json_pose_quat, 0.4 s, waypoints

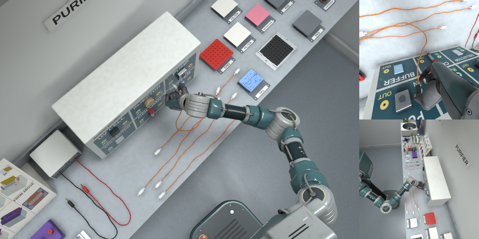R 669 -162 197, 81 -43 -40, -6 61 -79, 2, tips 18 34 107, 18 58 109, 6 45 63, -11 43 56, -22 42 51. Base. Camera 292 161 1483, 20 -19 -96, -65 -76 1
{"arm": {"position": [0.669, -0.162, 0.197], "rotation": [0.399, -0.223, 0.805, -0.378], "gripper": 0.002, "thumb": [0.018, 0.034, 0.107], "index": [0.018, 0.058, 0.109], "middle": [0.006, 0.045, 0.063], "ring": [-0.011, 0.043, 0.056], "little": [-0.022, 0.042, 0.051]}, "base": [0.000, 0.000, 0.000]}

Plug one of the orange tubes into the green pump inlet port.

{"arm": {"position": [0.669, -0.163, 0.197], "gripper": 0.000, "thumb": [0.021, 0.059, 0.088], "index": [0.024, 0.034, 0.090], "middle": [0.006, 0.045, 0.062]}}
